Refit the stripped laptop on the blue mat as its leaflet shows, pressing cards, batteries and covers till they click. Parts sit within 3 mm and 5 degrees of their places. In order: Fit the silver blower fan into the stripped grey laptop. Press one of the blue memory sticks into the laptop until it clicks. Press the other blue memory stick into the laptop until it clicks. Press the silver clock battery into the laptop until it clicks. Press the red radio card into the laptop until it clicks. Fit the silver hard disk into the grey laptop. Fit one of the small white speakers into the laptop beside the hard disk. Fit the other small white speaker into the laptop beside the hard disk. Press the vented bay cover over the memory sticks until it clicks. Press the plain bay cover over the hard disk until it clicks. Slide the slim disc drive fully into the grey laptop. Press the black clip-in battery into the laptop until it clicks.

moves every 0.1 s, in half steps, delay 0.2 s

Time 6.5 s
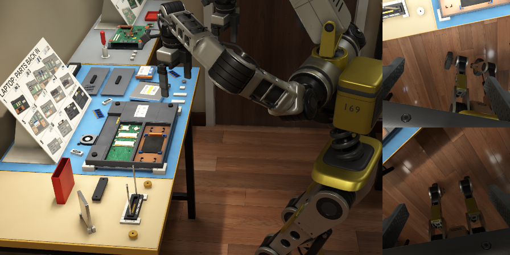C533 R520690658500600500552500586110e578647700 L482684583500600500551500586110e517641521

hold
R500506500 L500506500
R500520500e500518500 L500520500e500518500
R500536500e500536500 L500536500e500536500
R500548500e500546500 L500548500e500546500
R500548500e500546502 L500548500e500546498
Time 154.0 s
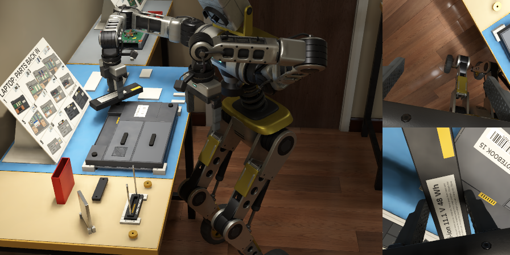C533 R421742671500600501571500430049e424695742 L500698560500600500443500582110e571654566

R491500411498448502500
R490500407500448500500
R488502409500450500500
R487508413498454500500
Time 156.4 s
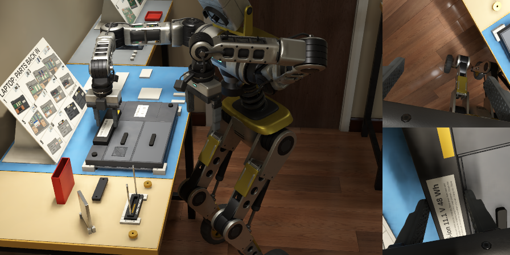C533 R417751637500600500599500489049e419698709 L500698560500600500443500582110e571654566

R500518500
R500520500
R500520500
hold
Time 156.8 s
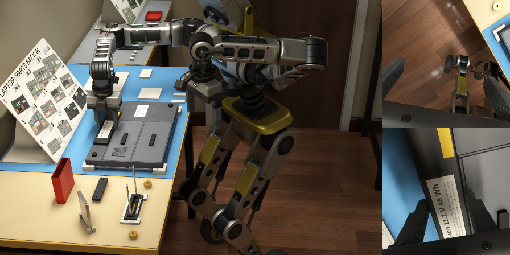C533 R417752637499600500599501489049e418699709 L500698560500600500443500582110e571654566

hold
R500506500
R500500500500500498510
R500498500
R500496500500500500500
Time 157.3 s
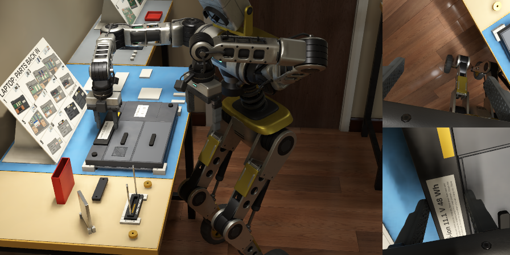C533 R417752637500600500599500489059e418699709 L500698560500600500443500582110e571654566

hold
hold
hold
R500482500
R500462500
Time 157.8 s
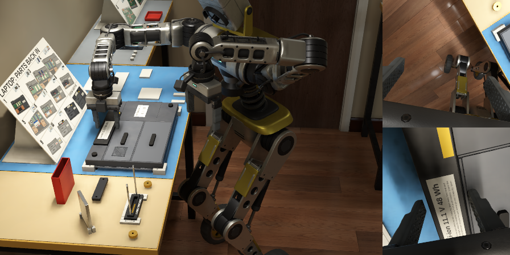C533 R417752637500600500599500489059e418699709 L500698560500600500443500582110e571654567

R506436502
R516420505
R533422513e503458508
R548440520
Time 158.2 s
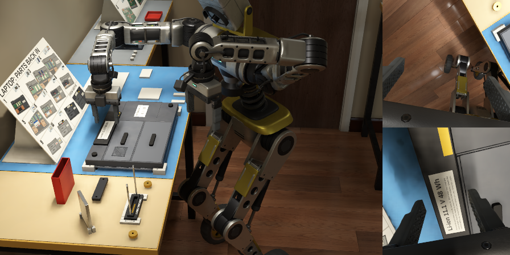C533 R418742637500600500599500489059e419694709 L500698560500600500443500582110e571654567

R548466522
R539488517
R521500510
R508502503
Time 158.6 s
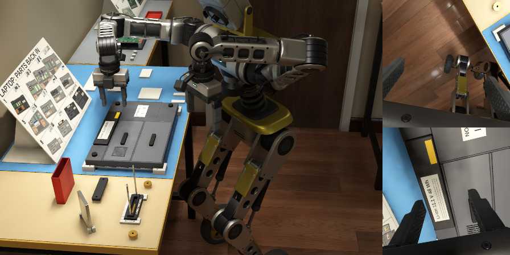C533 R427731641500600500599500489059e419689712 L500698560500600500443500582110e571654566

hold
hold
hold
R500500500
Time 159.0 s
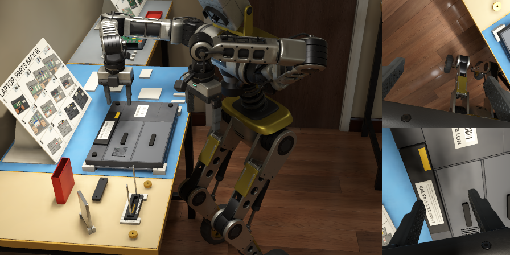C533 R429731642500600500599500489059e419689712 L500698560500600500443500582110e571654566

hold
hold
hold
hold
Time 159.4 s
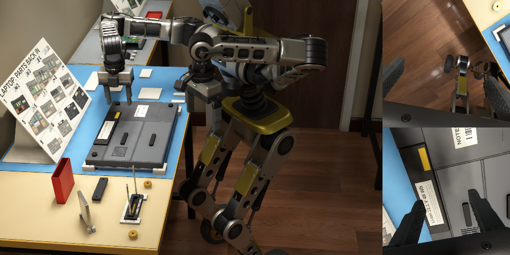C533 R429731642500600500599500489059e419689712 L500698560500600500443500582110e571654566

hold
hold
hold
hold
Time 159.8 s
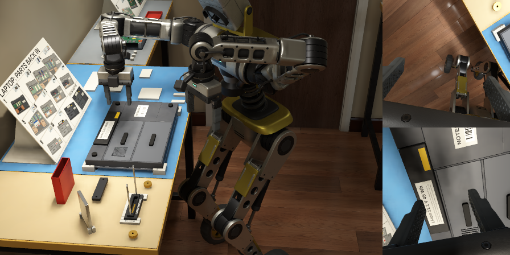C533 R429731642500600500599500489059e419689712 L500698560500600500443500582110e571654566

done
